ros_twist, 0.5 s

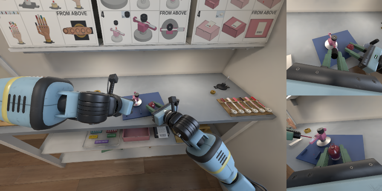R 575 -54 811, 79 53 -30, 56 -83 1, 34. L 537 52 881, 68 -32 -66, -42 -91 0, 19. Base. Head -1 43. Camera 228 -2 1209, 73 -2 -68, -3 -100 0

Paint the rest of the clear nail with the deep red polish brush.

right_twist: {linear: {x: 0.000, y: 0.000, z: 0.000}, angular: {x: 0.00, y: 0.00, z: 0.00}}
right_gripper: {position: 0.020}
left_twist: {linear: {x: 0.011, y: -0.007, z: -0.006}, angular: {x: 0.00, y: 0.00, z: 0.00}}
left_gripper: {position: 0.008}
cmd_vel: {linear: {x: 0.000, y: 0.000}, angular: {z: 0.000}}
head: {pan: 0.00, tilt: 0.00}
